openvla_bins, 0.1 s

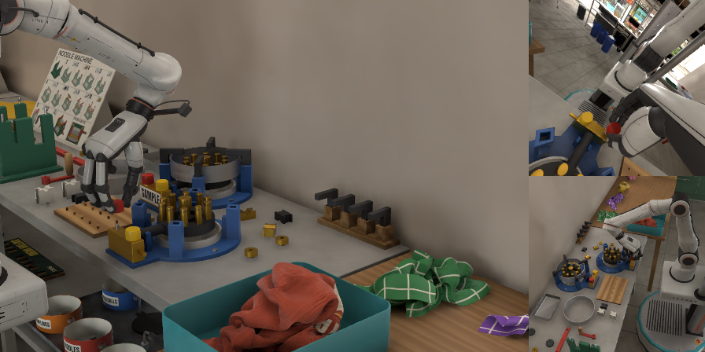R -320 56 1740, -2 96 29, -74 18 -65, 23, tips 21 43 176, 34 86 178, 9 88 178, -15 60 80, -31 59 72. Base. Camera 1513, -1 -95 -31

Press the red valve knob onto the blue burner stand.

128 128 128 128 128 128 15 128 128 128 128 128 128 128 128 128 128 128 128 128 128 128 128 128 128
